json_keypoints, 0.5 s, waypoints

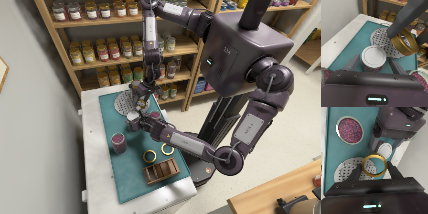R 450 -140 1025, 41 9 -91, 82 40 41, 73. L 501 -88 964, 24 -76 -60, -95 -31 1, 88. Base. Camera 599 457 1729, -27 -58 -77, -93 35 7
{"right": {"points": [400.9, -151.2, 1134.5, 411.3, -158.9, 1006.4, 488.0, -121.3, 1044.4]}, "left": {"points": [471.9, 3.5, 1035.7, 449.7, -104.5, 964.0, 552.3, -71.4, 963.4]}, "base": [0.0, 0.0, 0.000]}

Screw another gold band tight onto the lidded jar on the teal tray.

{"right": {"points": [490.2, -103.6, 1123.5, 465.7, -119.2, 999.7, 539.9, -79.8, 1008.9]}, "left": {"points": [471.2, 14.1, 970.0, 454.3, -109.7, 929.0, 556.9, -76.7, 928.9]}, "base": [0.7, 0.5, 0.000]}
